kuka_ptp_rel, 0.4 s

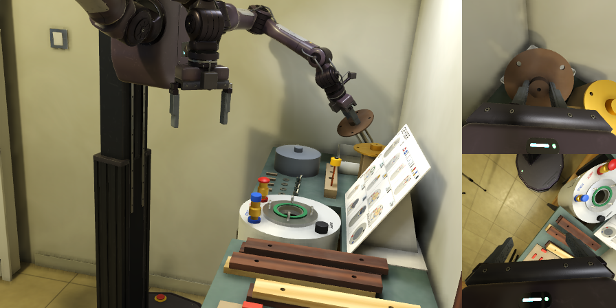R joints 161 66 -147 140 -80 24 -172, 323 -277 1158, 0 -1 -100, 58 82 -1, 110. L joints 111 89 -133 96 -39 -32 -48, 495 600 1013, 46 45 -76, 70 -72 0, 40. Torso joints 853. Base. Camera 833 -1193 1430, -40 86 -31, 90 44 6

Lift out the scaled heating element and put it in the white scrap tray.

R: PTP_REL {A1 0.01, A2 0.03, A3 0.38, A4 -0.07, A5 -0.29, A6 0.29, A7 -0.05}
L: PTP_REL {A1 -29.09, A2 -7.59, A3 7.00, A4 -6.72, A5 36.24, A6 -9.82, A7 -7.30}
L: GRIP(29.7)
SET_torso({t1 -1.6})
